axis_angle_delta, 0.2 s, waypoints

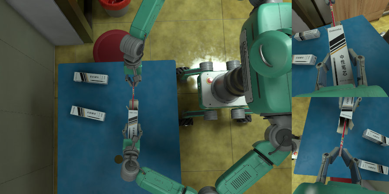R 575 28 169, 4 52 -85, 100 -7 0, 7. L 590 218 110, -7 -82 -57, -100 9 0, 42. Camera 535 235 1362, -1 -12 -99, -100 5 0

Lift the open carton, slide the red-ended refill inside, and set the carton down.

right position: 0.2 4.0 -1.0; rotation: -0.50 -0.10 -0.86 2.1; gripper: 0.5
left position: 0.0 0.0 0.0; gripper: 3.9
